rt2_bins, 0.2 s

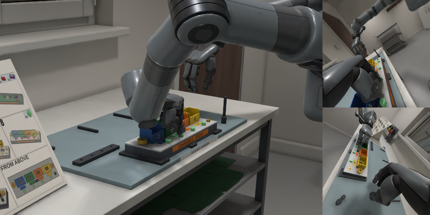R 511 -178 121, 0 1 -100, 47 88 1, 26, tips 17 26 123, 25 68 125, 6 68 124, -13 40 67. L 446 102 65, -5 -36 -93, -6 93 -36, 0, tips 24 -43 81, 23 -47 124, 6 -44 75, -13 -40 67. Base. Camera -138 1297 476, 45 -85 -26, -88 -48 4

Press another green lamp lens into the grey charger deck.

0 128 128 128 128 128 128 186 128 128 128 128 128 128 128 128 128 128 128 128 128 128 128 128 128 128 255 128 128 128 128 129 129 128 128 128 128 128 128 128 128 128
